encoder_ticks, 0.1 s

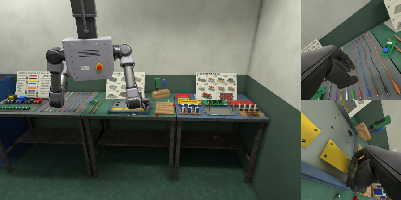R joints -31 4 104 -44 -56 44, 250 -404 813, -18 -40 -90, 87 -49 4, 0, tips 16 37 108, 22 55 109, 5 44 67, -12 41 60, -27 39 55. L joints 3 12 125 10 -90 6, 460 309 1008, 0 0 -100, -100 0 0, 19, tips 15 -30 124, 22 -63 125, 5 -64 125, -12 -63 122, -32 -65 109. Torso joints 552. Base. Camera -1302 -136 1599, 90 -18 -40, -20 -98 -1
1690,2098,3234,1543,1410,2552,0,16,37,108,22,55,109,5,44,67,-12,41,60,-27,39,55,2078,2180,3465,2157,1026,2121,19,15,-30,124,22,-63,125,5,-64,125,-12,-63,122,-32,-65,109,552,0,0,2048

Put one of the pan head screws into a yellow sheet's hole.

1691,2098,3227,1533,1414,2559,0,16,40,107,22,52,107,5,44,67,-11,41,60,-27,38,55,2078,2181,3465,2158,1026,2121,18,15,-30,125,22,-63,125,5,-64,125,-12,-62,122,-32,-64,109,552,0,0,2048
